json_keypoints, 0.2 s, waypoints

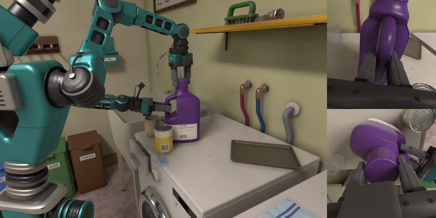R 444 -450 1125, 0 -1 -100, -69 73 -1, 57. L 432 -390 1013, 22 -96 -16, -98 -22 0, 24. Camera -455 -547 1311, 93 19 -32, 18 -98 -5
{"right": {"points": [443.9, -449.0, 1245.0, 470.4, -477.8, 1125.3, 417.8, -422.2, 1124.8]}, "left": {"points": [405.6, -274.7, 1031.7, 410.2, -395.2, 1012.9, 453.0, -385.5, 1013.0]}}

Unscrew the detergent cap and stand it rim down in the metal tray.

{"right": {"points": [442.9, -449.9, 1274.7, 475.1, -460.8, 1154.8, 412.1, -438.0, 1154.6]}, "left": {"points": [404.7, -274.7, 1031.6, 421.3, -392.5, 1013.4, 441.0, -388.1, 1013.3]}}
